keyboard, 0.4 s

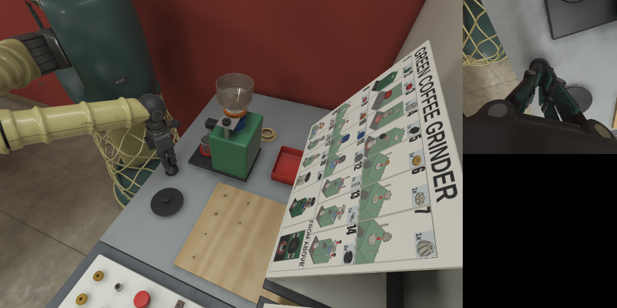R -243 666 567, 0 100 0, 56 0 -83, 8. Camera 1491, -1 75 66, 100 2 0

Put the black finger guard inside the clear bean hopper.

> d1 r11 x8
